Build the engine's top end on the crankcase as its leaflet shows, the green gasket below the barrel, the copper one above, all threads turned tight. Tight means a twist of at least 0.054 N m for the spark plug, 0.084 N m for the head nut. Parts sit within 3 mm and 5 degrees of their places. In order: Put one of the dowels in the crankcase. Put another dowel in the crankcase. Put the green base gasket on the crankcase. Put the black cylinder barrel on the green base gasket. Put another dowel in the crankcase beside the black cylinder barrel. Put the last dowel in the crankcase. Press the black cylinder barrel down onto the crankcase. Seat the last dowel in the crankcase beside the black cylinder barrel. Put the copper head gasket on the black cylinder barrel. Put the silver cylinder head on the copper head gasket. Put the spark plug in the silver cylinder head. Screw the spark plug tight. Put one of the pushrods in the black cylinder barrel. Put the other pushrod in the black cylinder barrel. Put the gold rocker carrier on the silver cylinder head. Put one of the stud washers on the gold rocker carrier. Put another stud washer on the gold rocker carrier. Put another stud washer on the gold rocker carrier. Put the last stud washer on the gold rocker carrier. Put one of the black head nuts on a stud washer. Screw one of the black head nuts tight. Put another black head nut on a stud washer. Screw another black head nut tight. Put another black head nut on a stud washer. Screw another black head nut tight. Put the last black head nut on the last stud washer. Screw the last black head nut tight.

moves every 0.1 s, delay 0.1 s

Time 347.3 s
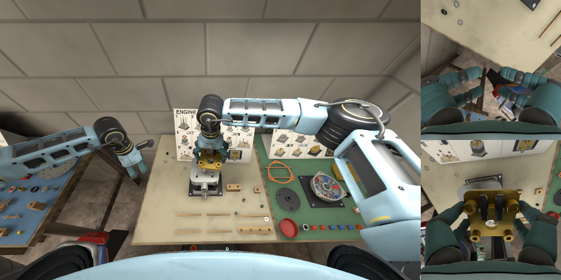C551 R496616324501600500600499492080t518453631i519549631m481549631r481453632e572554304 L426629318500600500551500414024t519520609i519480609m481480609r481519609e376558263 E500552

R490517495500493501500t500524498i500463495m500462495r500535495
hold
R501505499
hold
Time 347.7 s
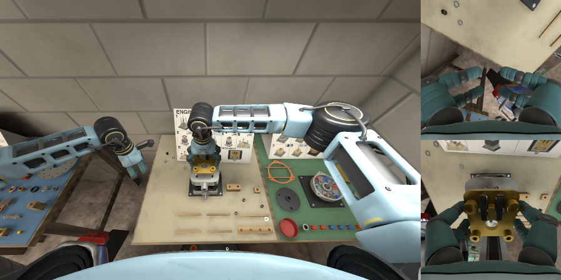C551 R492621322500600500600500501080t518453631i519549631m481549631r481453631e566556304 L426629318500600500551500414024t519520609i519480609m481480609r481519609e376558263 E500552

hold
hold
hold
hold
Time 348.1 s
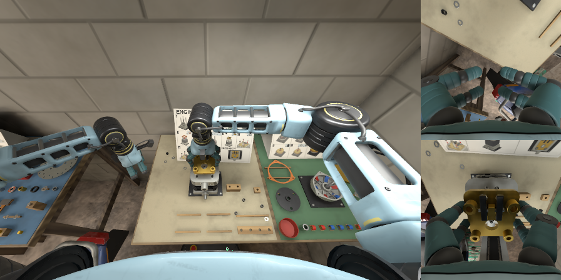C551 R492621322500600500600500501080t518453631i519549631m481549631r481453631e566556304 L426629318500600500551500414024t519520609i519480609m481480609r481519609e376558263 E500552

R501499499499500500500
R500500498498500501500
R500502498
R500504499
R501505499
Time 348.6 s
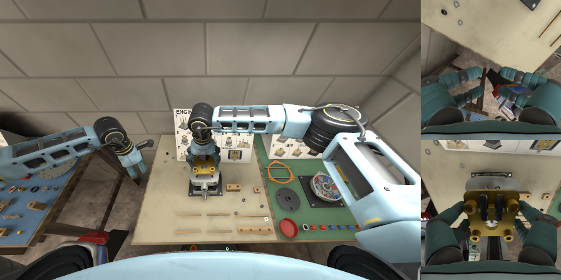C551 R491622322499600498600501501080t518453631i519549631m481549631r481453631e566557304 L426629318500600500551500414024t519520609i519480609m481480609r481519609e376558263 E500552

R501505499
R502505498
R501504498
R501503498
